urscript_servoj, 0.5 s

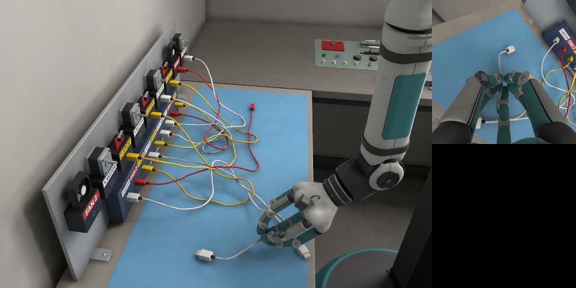R joints -31 64 121 32 -55 111, 549 168 58, 78 -4 -63, -25 -94 -24, 12, tips 0 -14 147, 13 -5 147, 8 11 147, -8 11 147, -14 -5 147. Torso joints 896. Camera 723 708 688, -10 -80 -59, -99 14 -1
servoj([-0.5416, 1.1096, 2.1078, 0.5608, -0.9551, 1.9423])
rq_move(236)
set_thumb([0.000, -0.014, 0.147])
set_index([0.013, -0.005, 0.147])
set_middle([0.008, 0.011, 0.147])
set_ring([-0.008, 0.011, 0.147])
set_little([-0.014, -0.005, 0.147])
set_torso([0.896])

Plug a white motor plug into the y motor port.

servoj([-0.5176, 1.1256, 2.0543, 0.5372, -0.9140, 1.9130])
rq_move(237)
set_ring([-0.008, 0.011, 0.146])
set_little([-0.013, -0.004, 0.147])
